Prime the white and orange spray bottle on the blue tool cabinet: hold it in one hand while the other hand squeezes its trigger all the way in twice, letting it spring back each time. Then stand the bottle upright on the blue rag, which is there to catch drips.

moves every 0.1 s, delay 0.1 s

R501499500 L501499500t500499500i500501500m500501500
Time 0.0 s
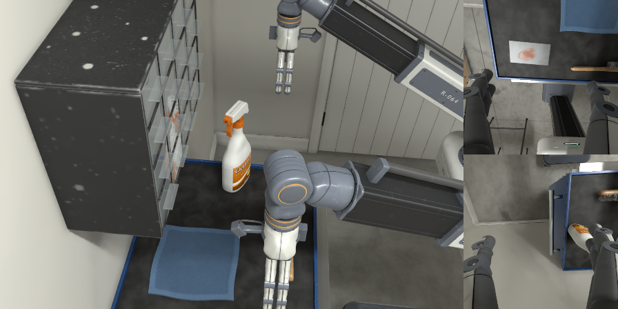C544 R535684528500600499490500400126t500425646i512574647m488574647e557633522 L522689380500600500510500599126t500575645i512426647m488426647e545638383

R497501493502502504500 L499498502501507502500t500491500i500509500m500509500
R491506482506504510500 L497497506502517505500t500488500i500512500m500512500
R489507469509506516500 L495496508502523507500t500489500i500511500m500511500
R492506458510508520500 L495497508501525508500t500492500i500511500m500511500
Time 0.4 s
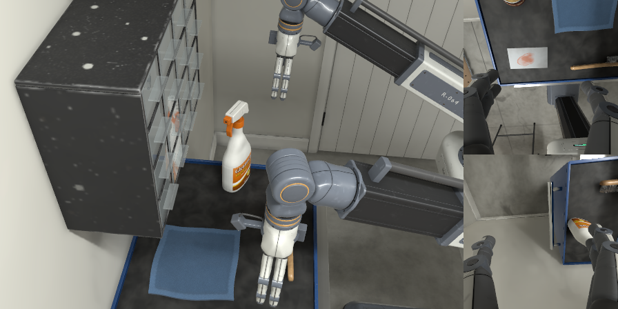C544 R532686523491599505486504401126t500425646i512574647m488574647e559635517 L520689382496600502526499596112t500565646i512436647m488436647e546637383

R497506450510509522500 L495497508501525508500t500493500i500504500m500504500
R501507447509509523500 L495496508500525508500t500494500i500504500m500504500
R502511448509508523500 L494496508499525508500t500501500i500501500m500501500
R501519450508508523500 L494496509499525509500t500498501i500508500m500508500
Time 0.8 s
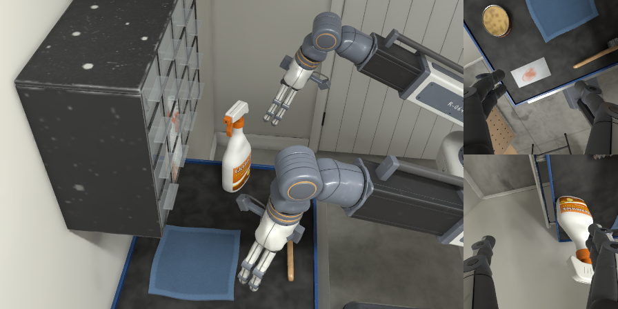C544 R531691499458588523469510406126t500425646i512574647m488574647e580647485 L517688386485599506564505577097t500557646i512443647m488443647e549637384

R497528456507507523500 L494497509499525509500t500500499i500503500m500503500
R491535464506506523500 L494497509498525509500t500495500i500503500m500503500
R486541473506505521500 L494497509497525510500t500484500i500510501m500510501
R482545482505504519500 L494496509496524510500t500498500i500502500m500502500
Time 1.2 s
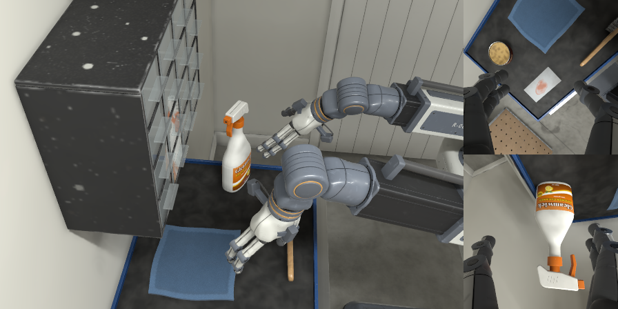C544 R527705484435567536457506410126t500425646i512574647m488574647e591669467 L513687389474596511586517548087t500553646i512448647m488448647e552638385

R481544489504503517500 L495496509496524510500t500503499i500497499m500497499
R483539495503503514500 L494497509495524510500
R489526498501502509500 L496498507496517508500
R495511500500500504500 L499498503498508504500i500498500m500498500
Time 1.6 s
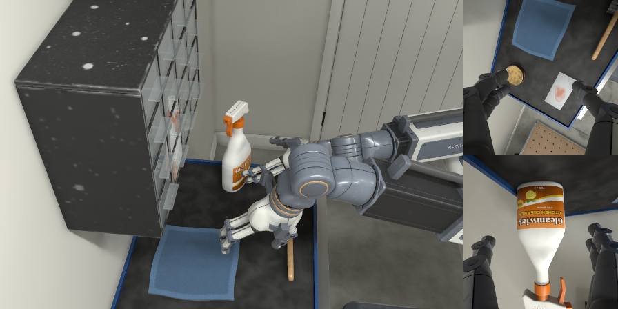C544 R520721480424551541452501412126t500425646i512574647m488574647e590689462 L510686393466593514593532517092t500555645i512446646m488446646e554639387

R500502501500500501500 L501498500500502501500
R501499501
R501498500
hold
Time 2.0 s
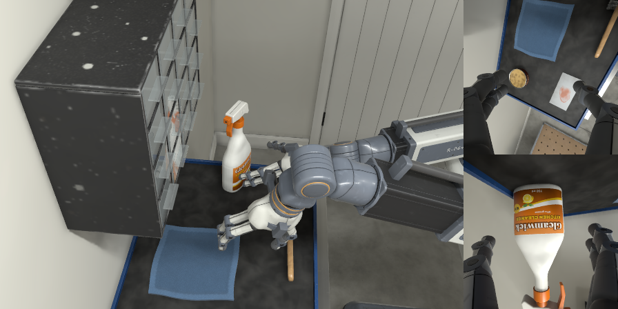C544 R519722480424550541452500412126t500425646i512574647m488574647e590690462 L510686393465593515593533516093t500555645i512445646m488445646e555639386

hold
R502497501 L502498501
hold
L502498501
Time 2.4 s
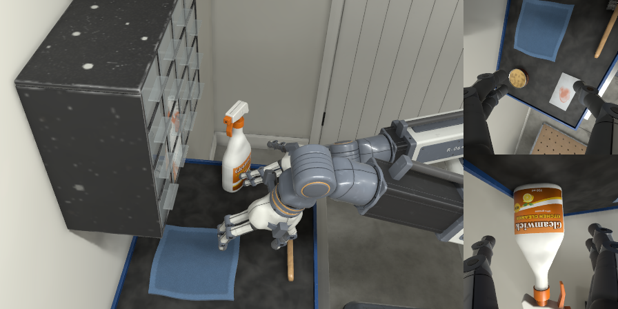C544 R520721480424550541452500412126t500425646i512574647m488574647e590689462 L510686393465593515593533516093t500555645i512446646m488446646e555639386

hold
hold
R498502501503502505500t500503500i500497500m500497500 L499498502498506503500
R496505502506504510500t500505500i500495500m500495500 L497497505497513506500
R495506502507505512500 L497497506496516507500
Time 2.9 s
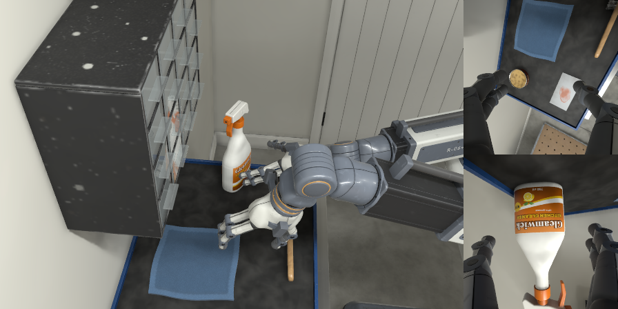C544 R519721481423547543451500413126t500426646i512573647m488573647e590691462 L510685393464592515593534512093t500555645i512446646m488446646e555639387

R493506504507505512500t500503501i500498501m500498501 L496498506495516508500
R481509512505503507500t500511503i500492502m500492502 L496498506495515508500
R469512521t500502501i500498501m500498501 L496497506495515508500
R469511523t500508502i500493501m500493501 L496497506495515508500
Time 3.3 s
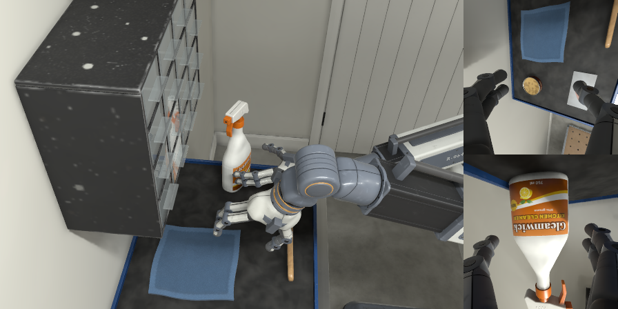C544 R514725483420531552446500416118t500432647i512568648m488568648e587701459 L508685396458589518589544488093t500555645i512446646m488446646e557640387

R478508517t500495498i500504498m500504498 L497498506495514507500
R490504508t500502500i500499500m500499500 L499498504496509505500
R498500503t500495497i500504498m500504498
Rt500497498
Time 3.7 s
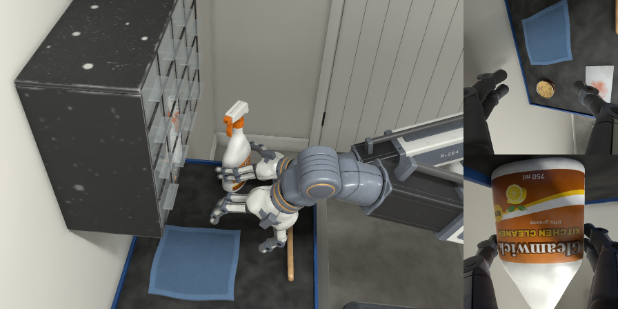C544 R504729490420531552446500416113t500435647i512565648m488565648e576705464 L506684398453586520580551468093t500555645i512446646m488446646e558642388

Ri500503499m500503499
Rt500504500i500497500m500497500 L501498500500500500500t500494500i500505500m500505500
Rt500507500i500495500m500495500 L500498502498505503500
Rt500506500 L498498504496510506500i500505500m500505500
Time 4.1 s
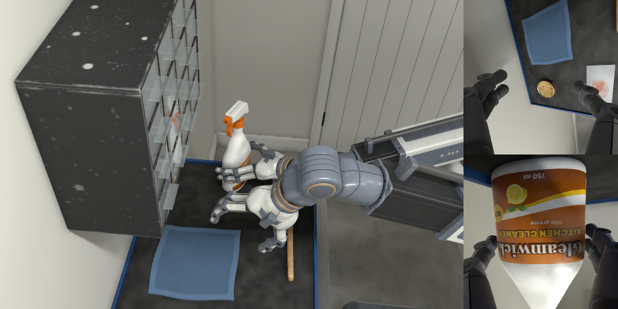C544 R504729490420531552446500416117t500433645i512567647m488567647e577705464 L506684398453586520580551468091t500555645i512446646m488446646e558642388

Ri500495500m500495500 L497498505495513507500i500505500m500505500
Rt500501500i500495500m500495500 L497497506494513507500i500505500m500505500
Rt500501500i500495500m500495500 L497497505494512508500t500499500
Rt500502500i500495500m500495500 L497498505494512508500t500497500i500502500m500502500
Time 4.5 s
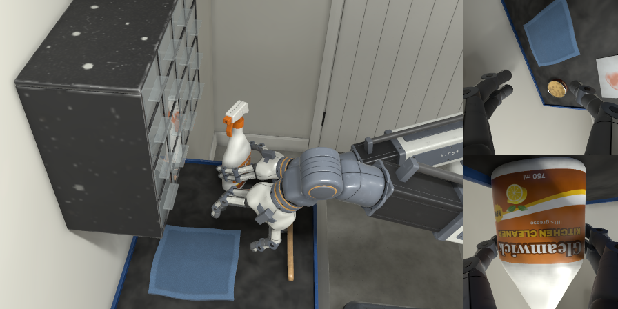C544 R504729490420531552446500416104t500439645i512560647m488560647e577705464 L504684400449583522568555451080t500550645i512453646m488453646e559643389

Rt500503500i500495500m500495500 L497498505494512508500t500498500i500502500m500502500
R501499500t500503500i500499500m500495500 L497498506494512508500t500493500i500506500m500506500
Rt500499500i500501500m500495500 L497498506493512508500t500499500i500501500m500501500
Ri500501500m500495500 L497498506493512508500i500499500m500499500
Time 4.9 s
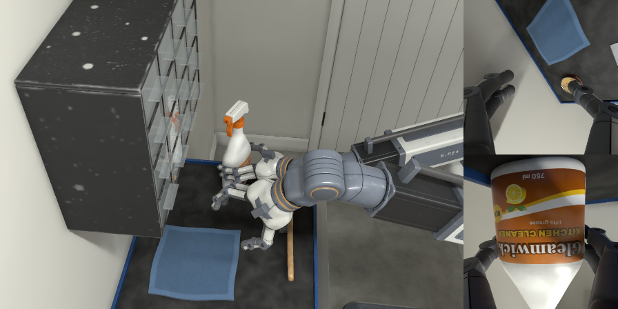C544 R504729490420531552446500416097t500441645i512557646m488554647e576705464 L502683403443578524549556433071t500545645i512457646m488457646e560645390

Rt500501500i500499500m500499500 L497497506493511508500i500497500m500497500
Rt500513501i500490501m500492501 L497497505493511508500
Rt500525500i500481501m500483500 L498498505493511508500
Rt500532499i500476500m500476499 L497498505493511508500
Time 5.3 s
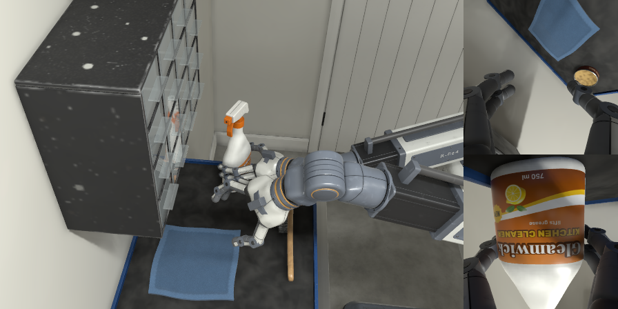C544 R504729490420531552446501416095t500442646i512556647m488552647e576705464 L500683405438574526530553421075t500547645i512455646m488455646e561647391

Rt500530499 L497497505492511508500
R501498500t500531498i500475499m500476498 L497497505492511508500
R501494500 L497498505492510509500
R500489498500500501500m500476499 L497498506492510509500
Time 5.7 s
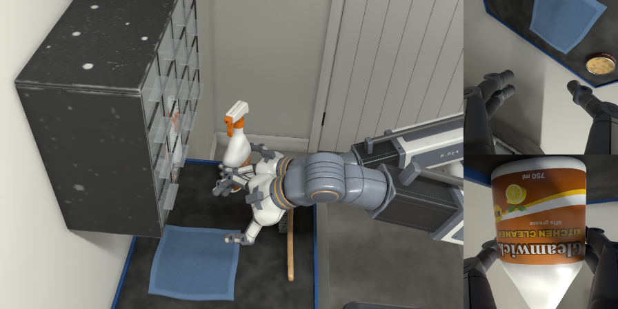C544 R504729490420531552446500416092t500443645i512555647m488551646e577705464 L498682407434570528510545411075t500547645i512455646m488455646e562649392

R497483491 L498497506492510509500
R494479481 L498497505492510508500
R488476468 L498498504491510508500
R484477457 L497497504491509509500
